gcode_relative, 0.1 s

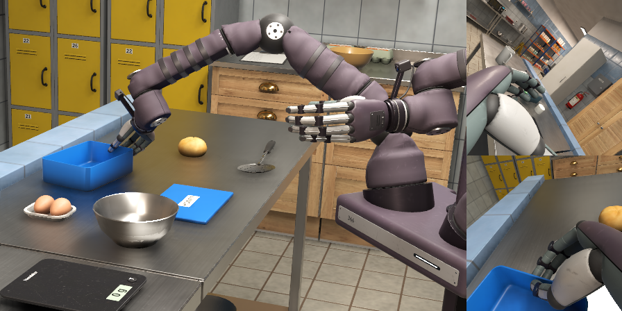R 574 -707 57, 46 -53 -72, -76 -66 0, 0, tips 15 32 140, 21 46 140, 4 46 140, -12 44 136, -27 45 121. L 489 60 333, 65 -75 -11, -76 -64 -9, 114, tips 15 24 137, 21 -109 141, 4 -109 141, -13 -110 136, -28 -111 118. Camera 1284 1218 649, -47 -84 -28, -88 48 5

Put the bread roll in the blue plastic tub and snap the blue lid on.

T1 G91 G1 X-14.3 Y-0.1 Z0.0
